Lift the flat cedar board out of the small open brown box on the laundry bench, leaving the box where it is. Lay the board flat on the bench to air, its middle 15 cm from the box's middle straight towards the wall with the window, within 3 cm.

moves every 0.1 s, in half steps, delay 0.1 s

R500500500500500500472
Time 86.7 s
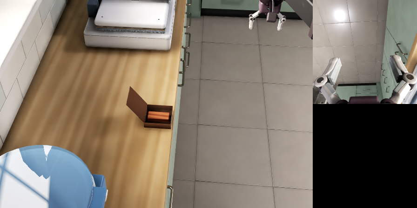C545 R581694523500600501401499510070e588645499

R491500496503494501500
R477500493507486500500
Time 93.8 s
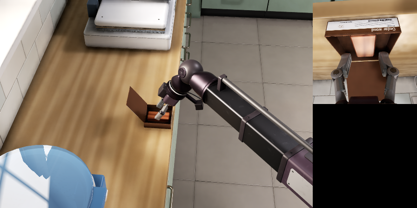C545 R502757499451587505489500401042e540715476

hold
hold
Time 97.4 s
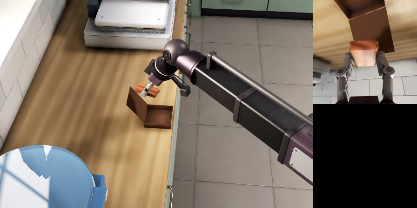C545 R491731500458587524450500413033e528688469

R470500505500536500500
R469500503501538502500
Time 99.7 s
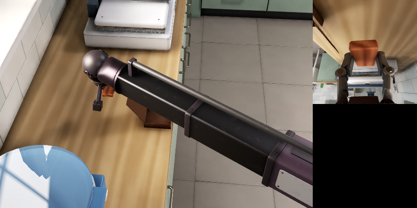C545 R463732503506587549401501511033e481691464

R500548500e501542502
R500556500e502544506
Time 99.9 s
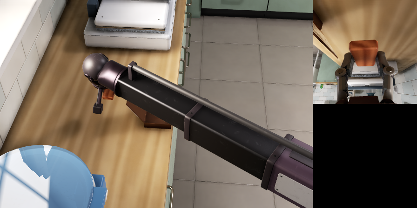C545 R463735503506587549401501511033e481693464

R500556500e502544506
R500554500e501544502
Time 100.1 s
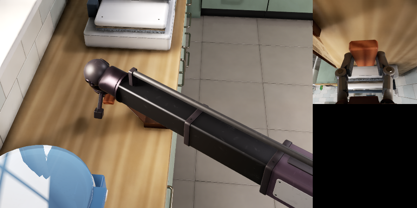C545 R463742503505588547401500510033e481700464

R500552500e501544502
R500554500e501544502
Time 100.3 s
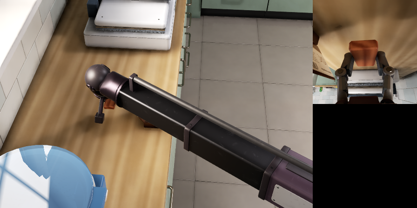C545 R463747503505588547401500510033e481705464

R500554500e501544502
R500552500e501544502
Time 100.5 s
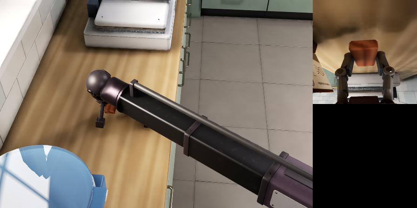C545 R463752503505588547401500510033e481710464

R500546500e501544497
R500534500e500538496
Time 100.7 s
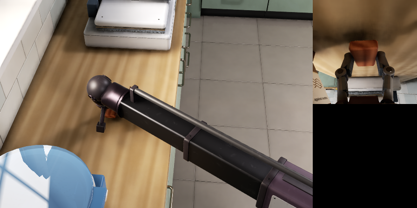C545 R463756503505588547401500510033e481713464

R500518500e501520497
hold
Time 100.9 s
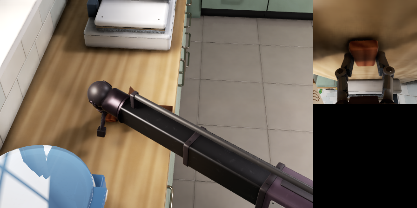C545 R463760503506587549401500510033e481718464

hold
R498502501500500500500
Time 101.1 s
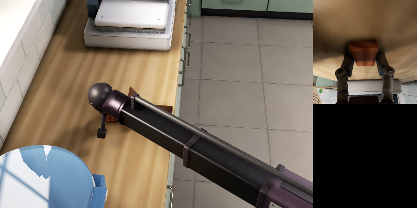C545 R463760503505587549401500510033e481718464

hold
hold
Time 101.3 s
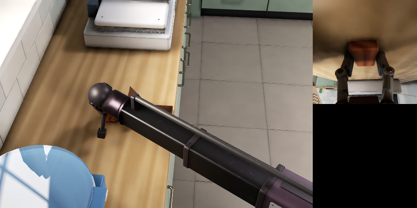C545 R463760503505587549401500510033e481718464

hold
R498502501500500500517
hold
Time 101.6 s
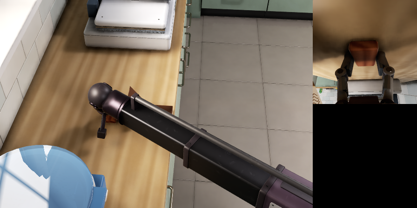C545 R463760503505587549401500510034e481718464

hold
hold
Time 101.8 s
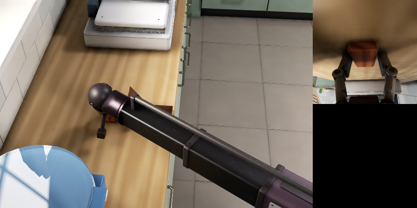C545 R463761503505587549401500510049e481718464

hold
hold
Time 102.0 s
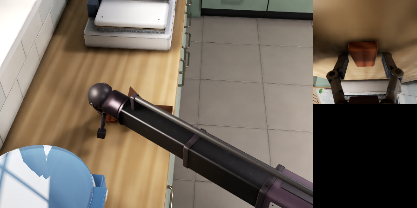C545 R463761503505587549401500510050e481718464

R502496499
R502488499e500488500
R500474500e500474500
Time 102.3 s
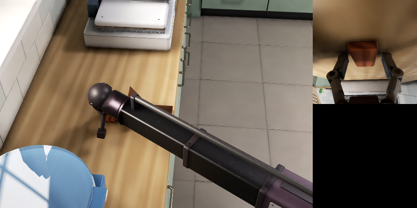C545 R463760503505587549401500510050e481717463

R501458502e499462498
R501444502e498456497
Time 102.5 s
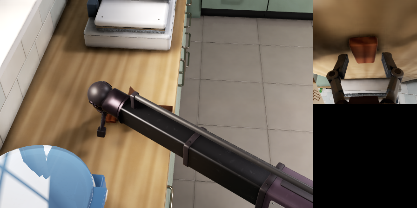C545 R463757503505587549401500510050e481713463

R500444500e500456496
R500446500e498456497
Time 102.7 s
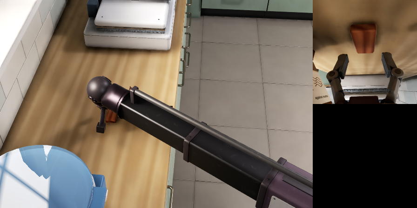C545 R463751503505586550401500510050e481708463

R500446500e499456498
R500448500e500456500
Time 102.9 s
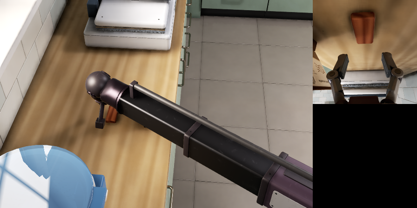C545 R463746503505586550401500510050e481703463

R500452500e499456503
R500464500e499460506
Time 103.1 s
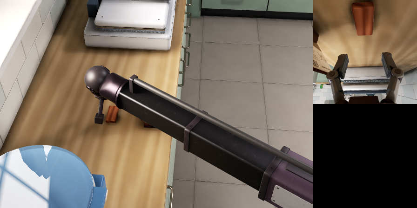C545 R463742503505586550401500510050e481700463

R500480500e500478504
hold
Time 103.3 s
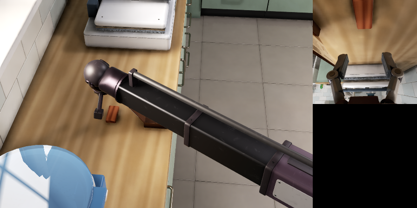C545 R463738503505587549401500510050e481696463

hold
hold
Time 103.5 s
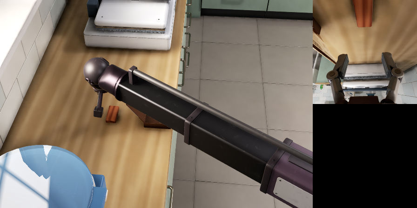C545 R463738503505587549401500510050e481695464

hold
hold
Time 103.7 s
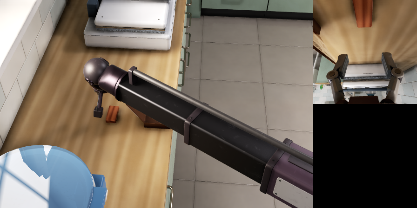C545 R463738503505587549401500510050e481695464

hold
hold
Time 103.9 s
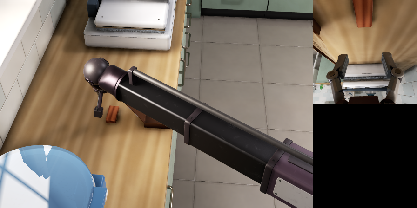C545 R463738503505587549401500510050e481695464

hold
hold
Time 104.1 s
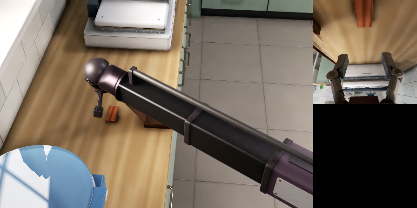C545 R463738503505587549401500510050e481695464

hold
hold
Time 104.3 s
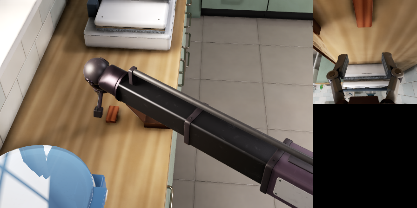C545 R463738503505587549401500510050e481695464

done
